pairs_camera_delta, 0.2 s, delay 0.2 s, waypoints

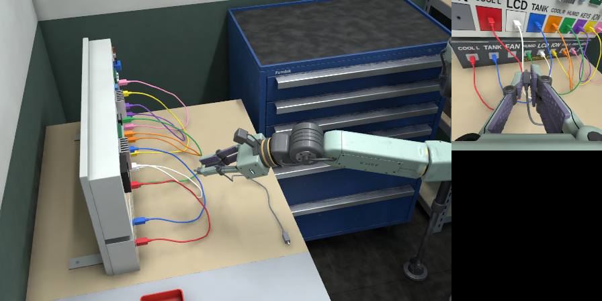R -38 38 1165, -85 21 49, 16 -77 62, 12. Base. Camera 914, -3 -78 -62

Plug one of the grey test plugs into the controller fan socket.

position x=-69 y=+47 z=+24 rotation rx=-2.1 ry=-11.2 rz=-8.9 grip=-12 | base forward=+0 left=+0 turn_left=+0.0
